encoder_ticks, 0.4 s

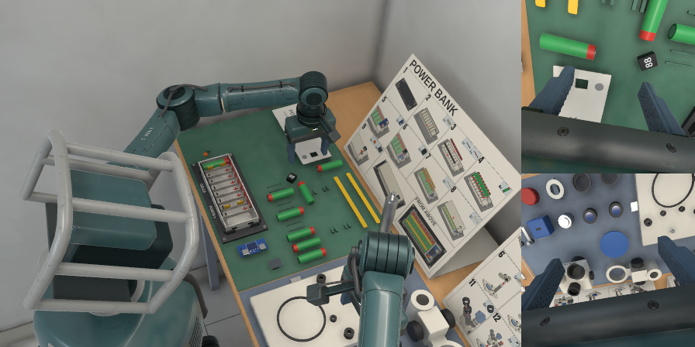R joints 141 42 -109 104 -50 98 -122, 376 -178 270, 0 0 -100, 0 100 0, 110. L joints 85 53 -77 75 85 -98 110, 536 372 55, -1 0 -100, -100 4 1, 76. Torso joints 247. Base. Camera 85 -511 1125, 23 61 -76, 93 -36 -1
3654,2524,804,3231,1474,3160,664,110,3011,2646,1172,2901,3010,932,3295,76,247,0,0,2048

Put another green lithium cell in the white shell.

3657,2522,806,3225,1477,3165,662,110,3049,2518,1136,2711,3001,950,3225,76,243,0,0,2048
